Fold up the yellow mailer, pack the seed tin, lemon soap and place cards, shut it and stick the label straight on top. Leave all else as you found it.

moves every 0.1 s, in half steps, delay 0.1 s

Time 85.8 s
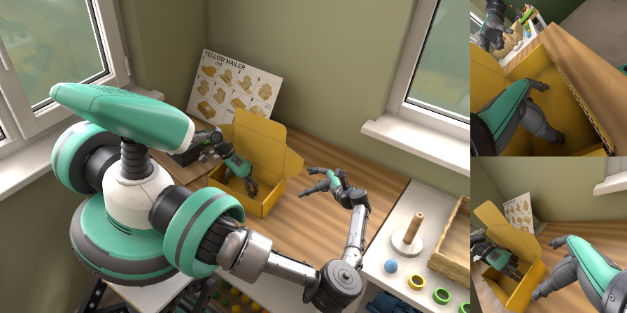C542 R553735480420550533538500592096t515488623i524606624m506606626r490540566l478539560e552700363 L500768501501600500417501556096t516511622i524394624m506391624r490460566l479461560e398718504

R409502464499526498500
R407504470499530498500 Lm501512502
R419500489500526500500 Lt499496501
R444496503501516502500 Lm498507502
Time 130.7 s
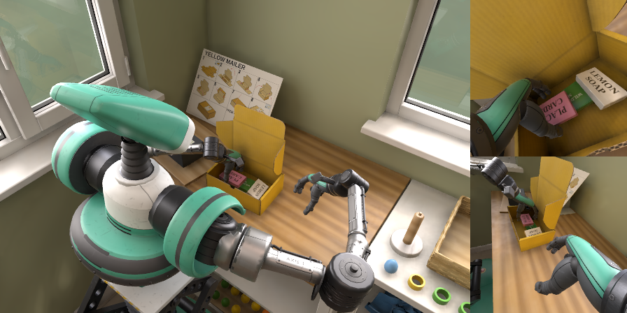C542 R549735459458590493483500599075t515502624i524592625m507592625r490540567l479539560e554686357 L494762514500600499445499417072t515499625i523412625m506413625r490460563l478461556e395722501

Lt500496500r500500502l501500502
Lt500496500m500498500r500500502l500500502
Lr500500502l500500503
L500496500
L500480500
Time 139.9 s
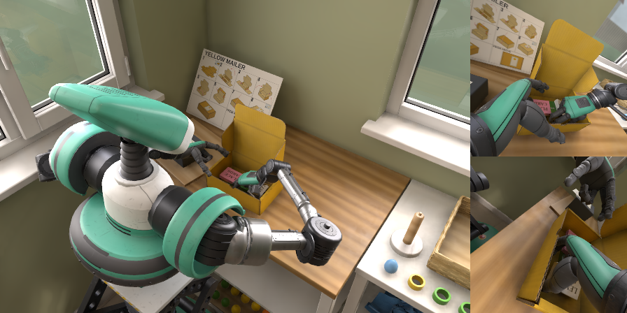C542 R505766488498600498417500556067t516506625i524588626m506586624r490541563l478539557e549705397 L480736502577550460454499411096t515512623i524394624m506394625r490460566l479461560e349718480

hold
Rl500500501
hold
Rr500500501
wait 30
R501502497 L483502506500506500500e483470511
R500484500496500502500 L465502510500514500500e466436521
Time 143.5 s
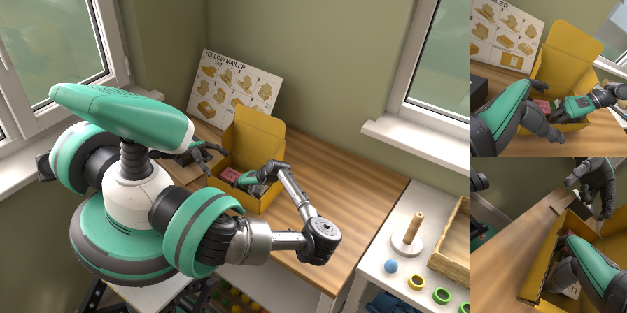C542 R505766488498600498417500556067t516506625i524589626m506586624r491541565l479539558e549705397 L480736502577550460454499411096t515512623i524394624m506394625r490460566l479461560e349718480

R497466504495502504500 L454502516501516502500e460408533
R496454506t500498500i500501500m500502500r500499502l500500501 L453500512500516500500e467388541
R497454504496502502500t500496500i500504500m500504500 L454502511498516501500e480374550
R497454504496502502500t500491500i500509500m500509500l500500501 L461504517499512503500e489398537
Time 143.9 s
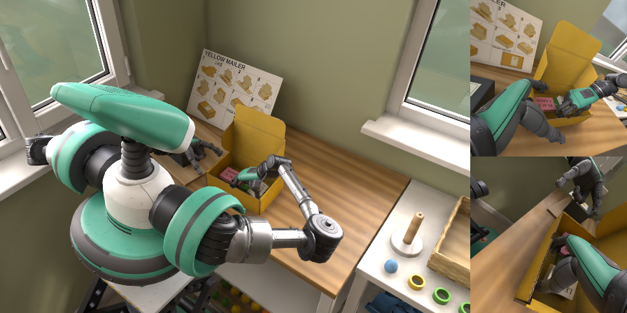C542 R505760488497600495418500557073t515503625i524591626m506591625r491540565l479539558e549703398 L472737504572550453446499416096t515512623i524394624m506394625r490460566l479461560e342701485

R497456504t500487499i500512499m500513500 L469504524501508502500e494454510
R495458503498502501500t500489498i500510498m500511500 L474502524500508500500e487516478
R494460501498504501500 L473500522502510499500e486546462
R492458502 L470500521502510499500e490550461
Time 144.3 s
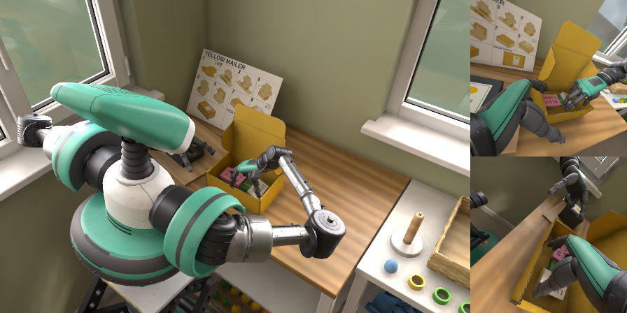C542 R504752489496600494418500558096t515490624i524603625m506604626r491540566l479539559e550700399 L464737508568551447440498420096t515512623i524394624m506394625r490460566l479461560e340690488

R494458501500504500500 L469502522501508502500e493546463
R487438502500512500500i500501500 L473508540501508502500
R480406501500526500500 L482514567501512502500
R477390503500538500500 L500516582503512501500
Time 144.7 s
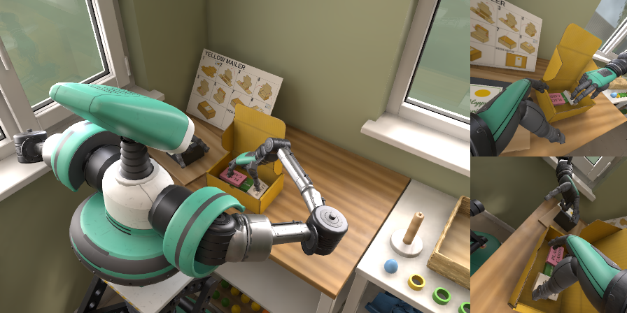C542 R502742489495600494421500562096t515488623i524606624m506606626r491540566l479539559e551696399 L458738513565552444435498424096t515512623i524394624m506394625r490460566l479461560e338700481

R479402503500542500500 L525518583503510501500e563562538
R482416504499542498500 L546520580501506502500e579570539
R490422507498546496500 L564522585500504500500
R497420513498552496500e503446514 L574522595502504499500
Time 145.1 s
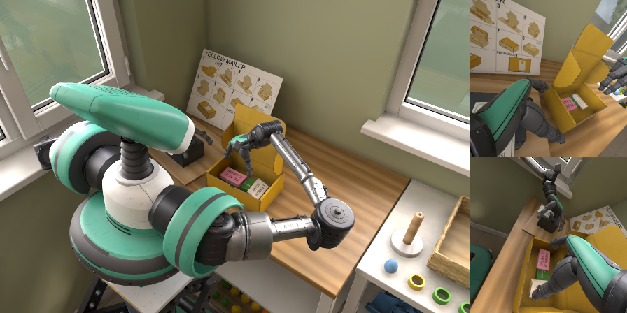C542 R498722489495600495441501581096t515488623i524606624m506606626r491540566l479539559e554688398 L462742529559552439429498429096t515512623i524394624m506394625r490460566l479461560e351712488

R502426517496556495500 L582526600
R504428518496558495500 L587530600
R507432519496558495500 L591528591
R510432520496558495500 L593526577
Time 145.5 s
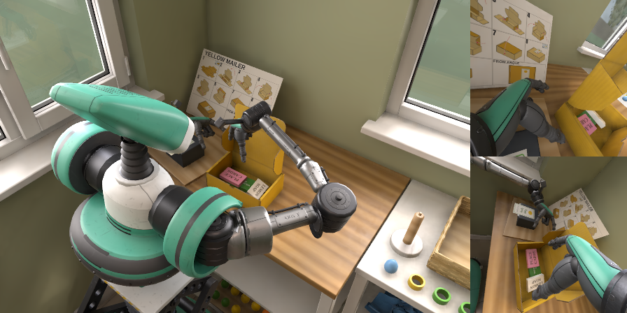C542 R498706492496600495476504597096t515488623i524606624m506606626r491540566l479539559e554678403 L478748548557552437427498432096t515512623i524394624m506394625r490460566l479461559e377720499

R513434527495556494500 L599522547503498501500
R516434537495556494500 L600520518
R526442557494554496500e462444559 L568514502
R536450578495552498500 L527506500
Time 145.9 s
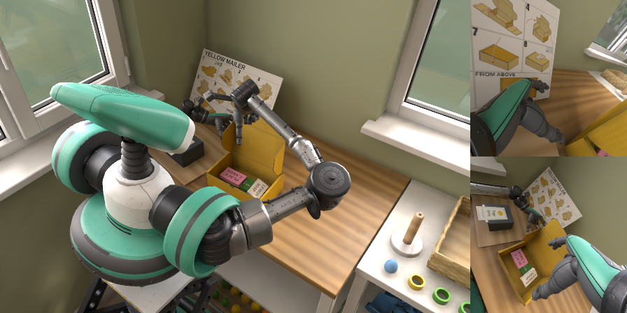C542 R501693498497600493516507598096t515488623i524606624m506606626r491540566l479539559e550668411 L498752557557552436426498433096t515512623i524394624m506394625r490460566l479461559e404717505

R546464598496542500500
R552478610497532499500
R562494617500524500500
R566502617502518499500 L501500502
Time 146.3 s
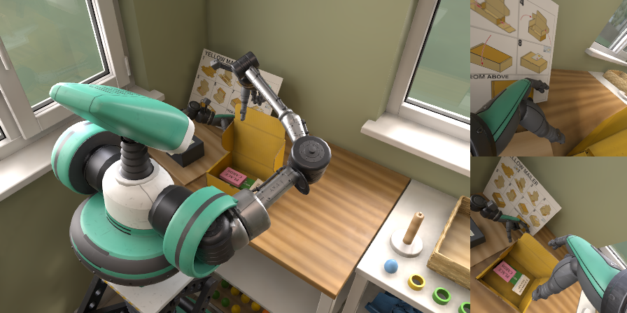C542 R509685516495599490545511589096t515488623i524606624m506606626r491540566l479539559e539660425 L502753557557553437427498432096t515512623i524394624m506394625r490460566l479461559e407716505

R562514603502514499500
R551524591504510498500e418494560
R541546574504508498500e425500546
R532572556e443520534
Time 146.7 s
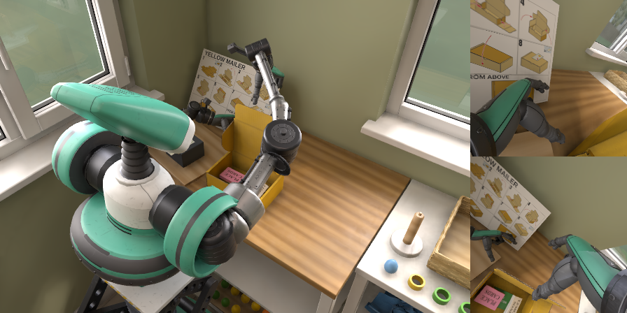C542 R521687537493599490555512583096t515488623i524606624m506606626r491540566l479539559e523659439 L502753557557553437427499432096t515512623i524394624m506394625r490460566l479461559e407716505

R521572534503502496500
R512546514
R504514505
hold
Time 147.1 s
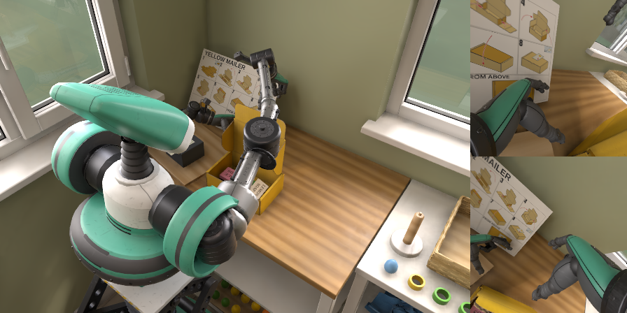C542 R525699545494599491557511582096t515488623i524606624m506606626r491540566l479539559e514662444 L502753557557553437427498432096t515512623i524394624m506394625r490460566l479461559e407716505

hold
hold
hold
R500502500
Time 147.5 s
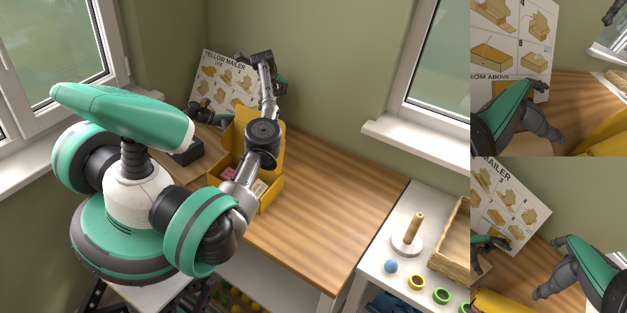C542 R525699545494599491557510582096t515488623i524606624m506606626r491540566l479539559e514662444 L502753557557553437427499432096t515512623i524394624m506394625r490460566l479461559e407716505

L499500498
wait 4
R500500500
Ri499500500
Rm499500500r499499513l501498506
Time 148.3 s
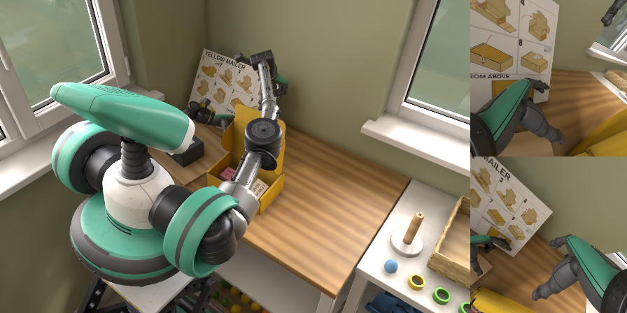C542 R525699545494599491557510582096t515488623i524606624m506606626r491540566l479539559e514663444 L502753557557553437427498432096t515512623i524394624m506394625r490460566l479461559e406716505

Ri498500500r498513541l501500527
Ri498500500m498500500r497544553l497525546
Rr498561540l492555539
Rr499549514l492558517
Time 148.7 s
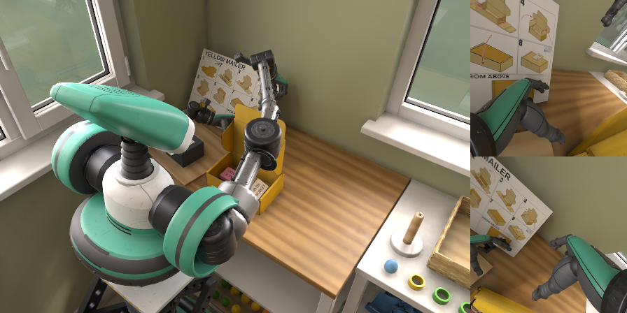C542 R525700545494599491557510582096t515488623i522606624m505606626r489552608l479540589e514663444 L502753557557553437427498432096t515512623i524394624m506394625r490460566l479461559e406716505

Rr500527500l496541496
Rr500512498l500516494
Rl501507496
Rr500503499l500504498
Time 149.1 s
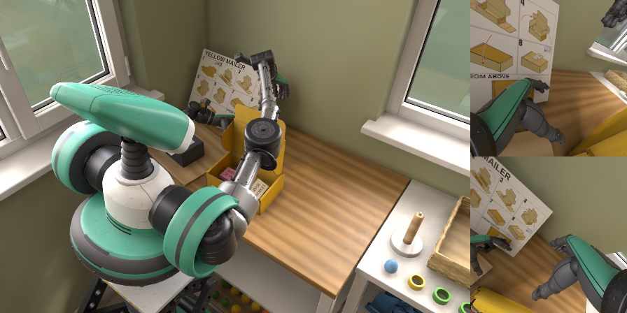C542 R525700545494599491557510582096t515488623i521606624m504606626r488604622l472600604e514663444 L502753557557553437427499432096t515512623i524394624m506394625r490460566l479461559e406716505

hold
R496498495
R481498476
R465498452
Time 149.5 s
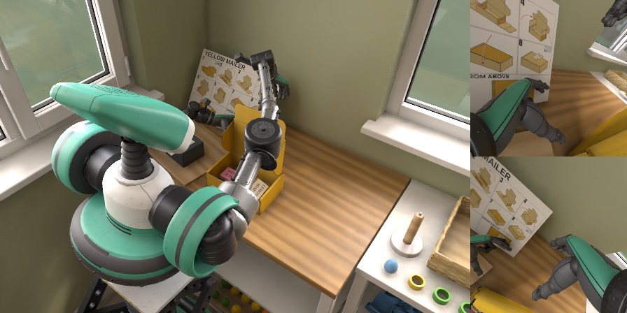C542 R525699545494599491557510582096t515488623i521606624m504606626r487607621l472604602e515663444 L502753557557553437427498432096t515512623i524394624m506394625r490460566l479461559e406716505

R456500433499500503500
R441510411494500505500e573500449
R427524396489500510500e566504448 L506498495
R420546388485500510500e555514453 L523498480
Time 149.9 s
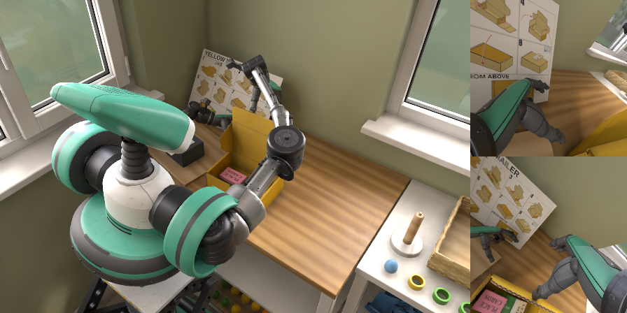C542 R517700533494599491557511582096t515488623i521606624m504606626r487607621l472604602e530663435 L502753557557553437427499432096t515512623i524394624m506394625r490460566l479461559e406717505

R421562389485500510500e546524457 L544496463
R426582394t500499500e541532460 L553498454
R432596402e532538469 L555500453
R441610415500500500500e523542475 L554498456
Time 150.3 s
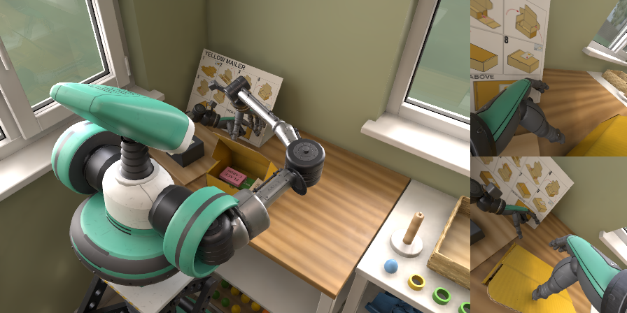C542 R501711511489598484556519580096t516488623i521606624m504606626r487607621l472604602e540667425 L509753551557553437427499432096t515512623i524394624m506394625r490460566l479461559e408718503

R450618429505500496500 L550498456
R462622445510500493500 L537496457
R473620462513498491500t499499499 L522498463
R486610480515498490500e497546499 L506498472
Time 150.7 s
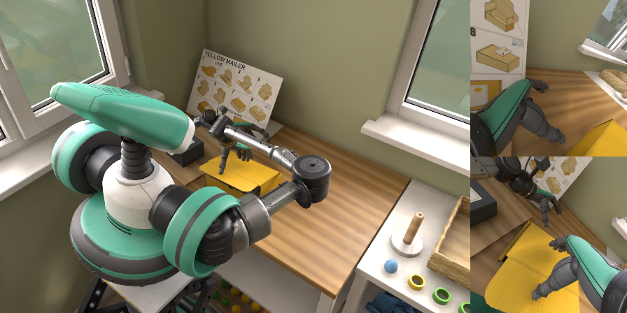C542 R492734497492599488557515581096t515488623i521606624m504606626r487607621l472604602e544676421 L519752542557553437427499432096t515512623i524394624m506394625r490460566l479461559e410721501

R495588494518500487500 L498498483
R502568499519500484500
R505562502519500484500t500500501m501500503 L500504500498500501500
R504500507494500505500t501506503i500494502m501494504r500495500l500497502 L504506509
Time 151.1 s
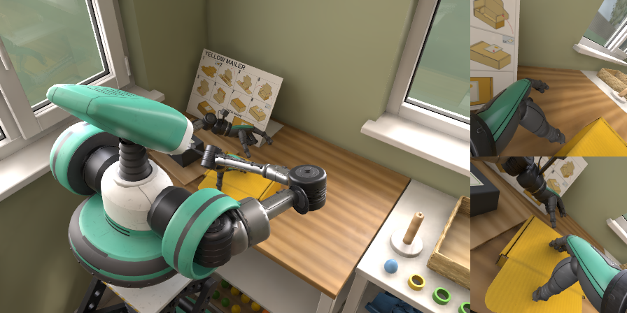C542 R490747495504600507557492582096t514487622i521607624m503607622r487607621l472604602e543682422 L519751537558553438427499432096t515512623i524394624m506394625r490460566l479461559e408722500

Rt501508503i500493502m502493504
Rt501508502m501492503r500496500 L505502506500500500500
Rt501507502i500499500m501497501
hold
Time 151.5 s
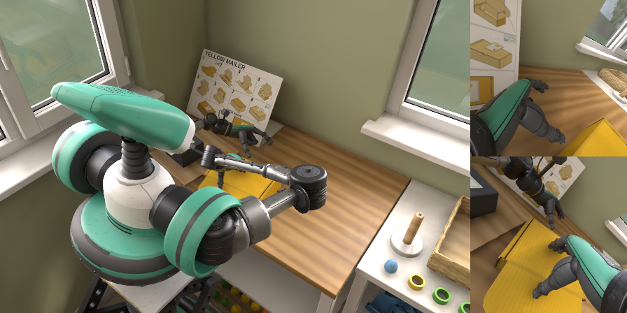C542 R490746497503600506557494582094t515492624i521600626m504601625r488602621l472601604e543682422 L520753539557553438427498432096t515512623i524394624m506394625r490460566l479461559e408722500

R502506499
R503504501
R503502501m501496501
Rt500501500m501495501
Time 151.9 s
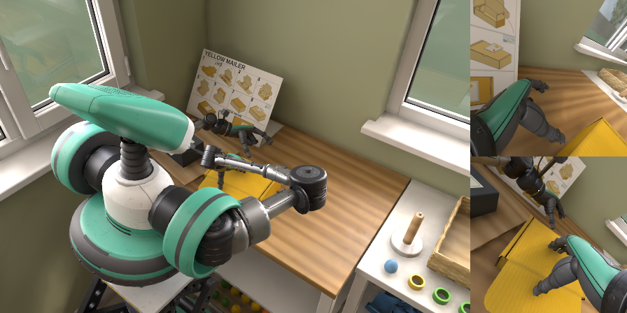C542 R490746496502600505557494582092t515494625i521601626m504603625r488602621l472601604e543682422 L520752538558553438427499432096t515512623i524394624m506394625r490460566l479461559e408722500

R502500499
hold
Rt499500500m500495501
hold
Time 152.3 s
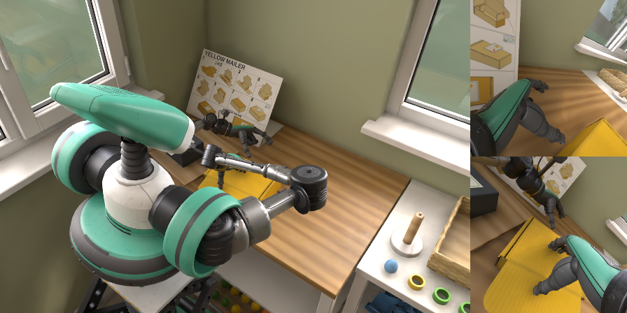C542 R490746496502600505557495582091t516495625i521601626m505602625r488602621l472601604e543682422 L520752538558553438427499432096t515512623i524394624m506394625r490460566l479461559e408722500

Rt500498500
hold
hold
hold
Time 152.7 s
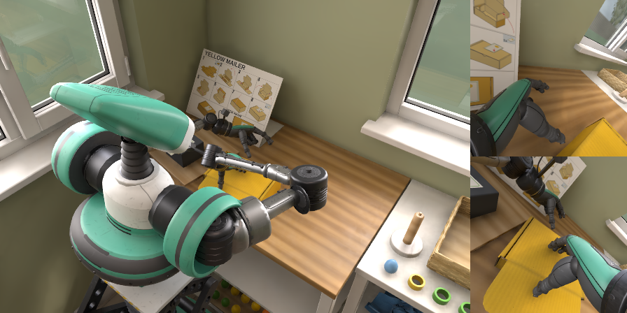C542 R490746496502600505557495582093t515493625i521601626m505602626r488602621l472601604e543682422 L520752538558553438427499432096t515512623i524394624m506394625r490460566l479461559e408722500

Rm499495501
hold
Rm499495500
Rt500497499i500504499m500502500r500505500l500503498
Rt500502500i500502500
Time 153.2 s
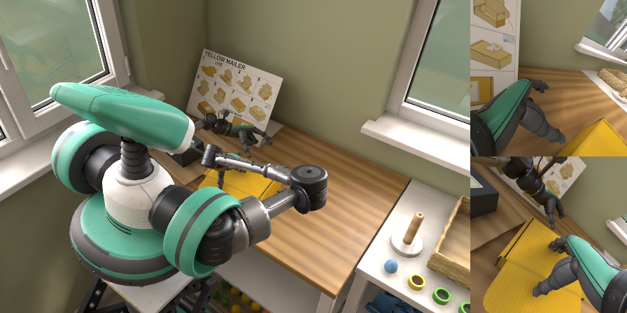C542 R490746496502600505557495582093t516493625i521601626m504601625r488602621l472601604e543682422 L520752538558553438427499432096t515512623i524394624m506394625r490460566l479461559e408722500

Rt500507502i500498501
Rt499500500i500497501m500499500r500496500l500499500
Rr500495500
hold
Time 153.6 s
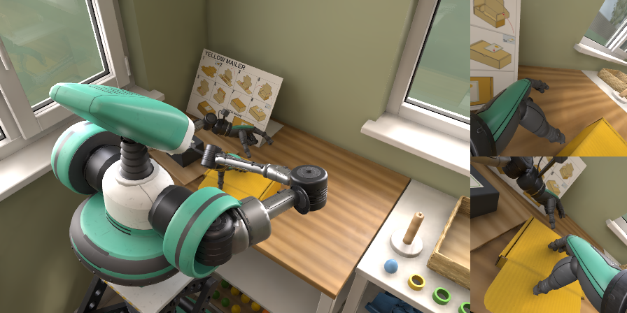C542 R490746496502600504557495582092t515495625i521601626m504602625r488604621l473599605e543682422 L520752538558553438427499432096t515512623i524394624m506394625r490460566l479461559e408722500

hold
hold
hold
Rm500498500
hold
hold
hold
Rm499498501
hold
hold
hold
R503500501
hold
Rm500498501
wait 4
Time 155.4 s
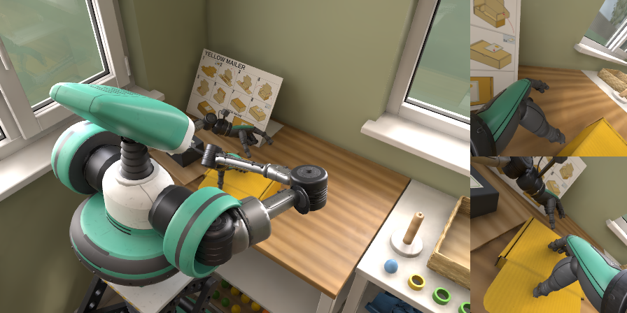C542 R490746496502600504557495582094t515492624i521601626m504601625r488602621l473597606e543682422 L520752538558553438427499432096t515512623i524394624m506394625r490460566l479461559e408722500

hold
hold
hold
hold
Rm500498500
hold
hold
hold
hold
Rm499499500
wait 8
Rm500498501
R498506492503498496500t500496499i500505498m500504501r500505500l499506497e500496500 L495500498500498500500
R491520478511492490500m500505501e501500497 L485500492502492499500
R489528474519490484500t501496499m499506501l499506497 L483498488501490497500
R495530485524494481500 L489500492501494497500
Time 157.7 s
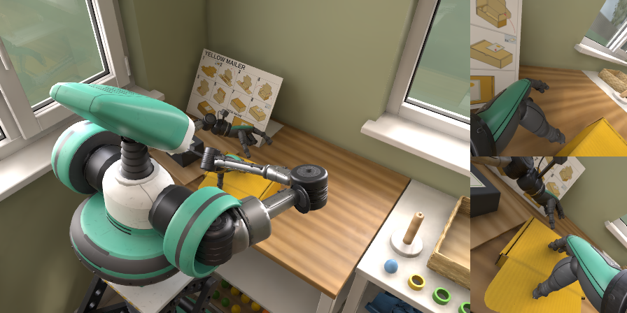C542 R490747495505600509555490583096t515490624i521602626m504606625r487606621l472601604e543682421 L519752538559553439429499430096t515512623i524394624m506394625r490460566l479461559e405723499

R502528499527498482500t500497499i500504499
R505526506527500482500i500504499m500497500
R508522507525500483500i501504499m501497500e485516514
R508516507522500485500i501503499
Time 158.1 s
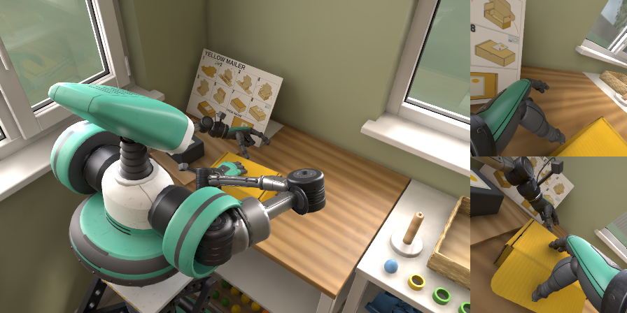C542 R489750494516595527550468581096t515486622i521605625m503608626r487607621l472604602e542686422 L517752537561553441431501428096t515512623i524394624m506394625r490460566l479461559e402724498

R506498504499500498500i501500500m501498500
R500468496467502519500t501505502i500499501
R498436492445502534500t500506502
R495410489441500538500t500506502m500500499e520442481
